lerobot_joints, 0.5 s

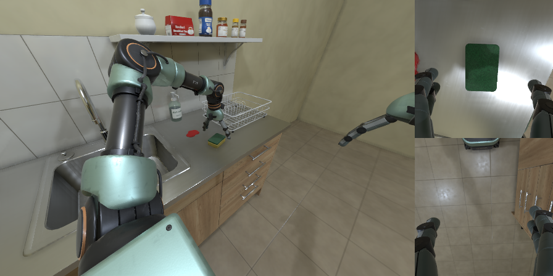R joints 113 -22 3 9 -114 -66, 612 4 246, 0 0 -100, 0 100 0, 126, tips 0 -75 146, 12 74 147, -12 74 147. L joints -28 133 83 -46 57 -80, 537 532 82, 17 4 -99, 24 -97 0, 126, tips 0 75 145, 12 -74 147, -12 -74 147. Torso joints 602. Camera 110 71 472, 51 65 -57, 78 -62 0
{"right_j1.pos": 112.6, "right_j2.pos": -22.2, "right_j3.pos": 2.7, "right_j4.pos": 9.1, "right_j5.pos": -113.6, "right_j6.pos": -65.7, "right_grip.pos": 100, "right_thumb_x.pos": 0.0, "right_thumb_y.pos": -74.9, "right_thumb_z.pos": 145.6, "right_index_x.pos": 11.5, "right_index_y.pos": 73.6, "right_index_z.pos": 146.7, "right_middle_x.pos": -11.5, "right_middle_y.pos": 73.6, "right_middle_z.pos": 146.7, "left_j1.pos": -28.1, "left_j2.pos": 133.2, "left_j3.pos": 83.2, "left_j4.pos": -46.4, "left_j5.pos": 56.8, "left_j6.pos": -80.3, "left_grip.pos": 100, "left_thumb_x.pos": 0.0, "left_thumb_y.pos": 75.2, "left_thumb_z.pos": 145.4, "left_index_x.pos": 11.5, "left_index_y.pos": -74.1, "left_index_z.pos": 146.5, "left_middle_x.pos": -11.5, "left_middle_y.pos": -74.1, "left_middle_z.pos": 146.5, "t1.pos": 601.9}

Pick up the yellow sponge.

{"right_j1.pos": 112.5, "right_j2.pos": -22.2, "right_j3.pos": 3.0, "right_j4.pos": 9.0, "right_j5.pos": -113.7, "right_j6.pos": -65.7, "right_grip.pos": 100, "right_thumb_x.pos": 0.0, "right_thumb_y.pos": -74.9, "right_thumb_z.pos": 145.6, "right_index_x.pos": 11.5, "right_index_y.pos": 73.6, "right_index_z.pos": 146.8, "right_middle_x.pos": -11.5, "right_middle_y.pos": 73.6, "right_middle_z.pos": 146.8, "left_j1.pos": -31.9, "left_j2.pos": 133.8, "left_j3.pos": 81.4, "left_j4.pos": -44.5, "left_j5.pos": 54.4, "left_j6.pos": -81.3, "left_grip.pos": 86, "left_thumb_x.pos": 0.0, "left_thumb_y.pos": 62.4, "left_thumb_z.pos": 145.6, "left_index_x.pos": 11.5, "left_index_y.pos": -61.3, "left_index_z.pos": 146.7, "left_middle_x.pos": -11.5, "left_middle_y.pos": -61.3, "left_middle_z.pos": 146.7, "t1.pos": 601.8}
